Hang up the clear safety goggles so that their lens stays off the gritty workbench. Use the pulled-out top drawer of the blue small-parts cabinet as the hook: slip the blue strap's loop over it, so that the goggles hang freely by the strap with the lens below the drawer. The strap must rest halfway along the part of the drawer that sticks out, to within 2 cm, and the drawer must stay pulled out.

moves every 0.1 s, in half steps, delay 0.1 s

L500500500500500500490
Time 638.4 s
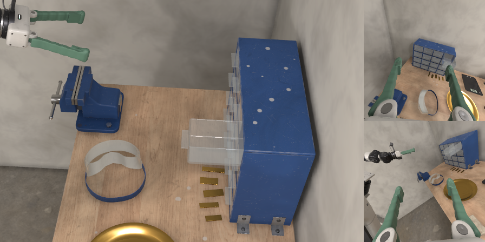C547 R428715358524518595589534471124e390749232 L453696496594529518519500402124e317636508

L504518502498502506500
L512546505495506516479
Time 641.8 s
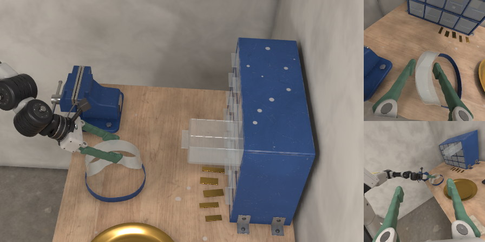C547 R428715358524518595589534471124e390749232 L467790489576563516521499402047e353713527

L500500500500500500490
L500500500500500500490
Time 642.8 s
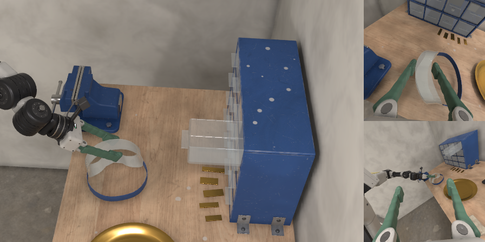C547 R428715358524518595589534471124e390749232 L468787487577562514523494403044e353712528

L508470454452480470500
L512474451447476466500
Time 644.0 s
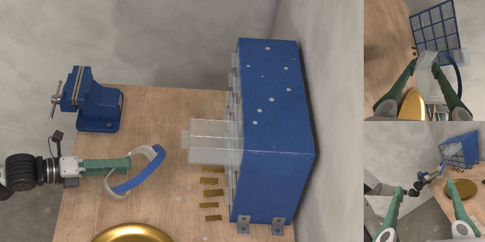C547 R428715358524518595589534471124e390749232 L477774463595516527526410465044e348766495

L528480480476464468500
L529476484476462468500
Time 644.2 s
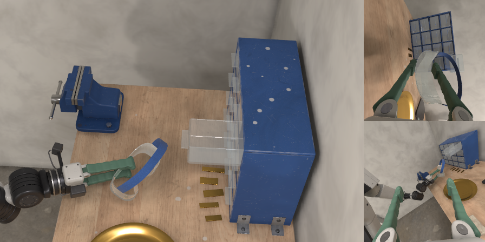C547 R428715358524518595589534471124e390749232 L481771460591507541517404479044e354780472

L533474489479458466500
L535472493483458465500
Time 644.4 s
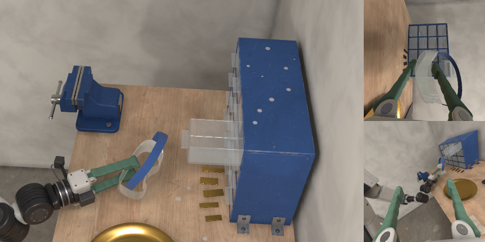C547 R428715358524518595589534471124e390749232 L483769459586502551510401487044e358782465

L537470495485458465500e581500358
L538468499488466473500e570490373
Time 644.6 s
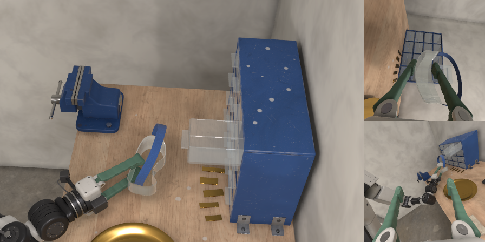C547 R428715358524518595589534471124e390749232 L487766458577494564498400494044e366784449

L542466499493478481500e558482402
L532474503497488490500e537484443
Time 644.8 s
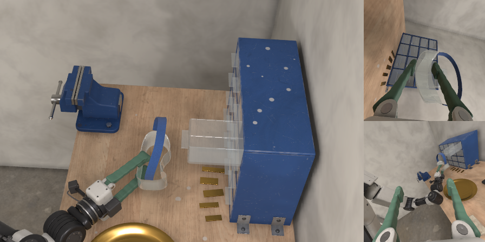C547 R428715358524518595589534471124e390749232 L491763458568491573490401497044e374783435

hold
hold
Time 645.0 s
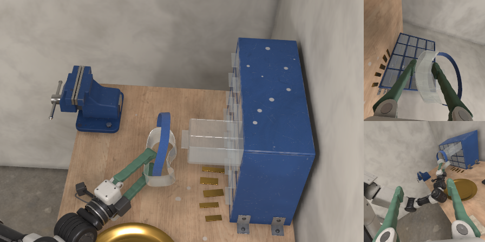C547 R428715358524518595589534471124e390749232 L494760458565489575487401497044e379781427

L500500502
hold
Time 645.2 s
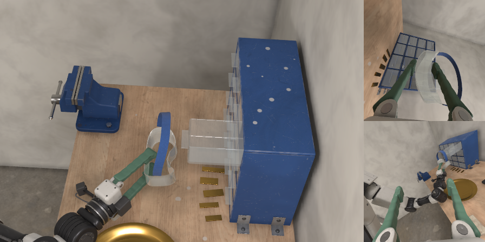C547 R428715358524518595589534471124e390749232 L494760459565489575487401497044e379781427

L516498501
L536496505e520490477
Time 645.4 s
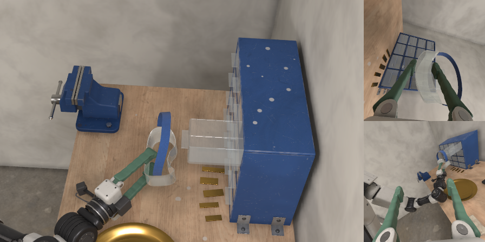C547 R428715358524518595589534471124e390749232 L495760459565489575487401497044e380781427

L558496505500500498500e531482458
L574496502e546470455
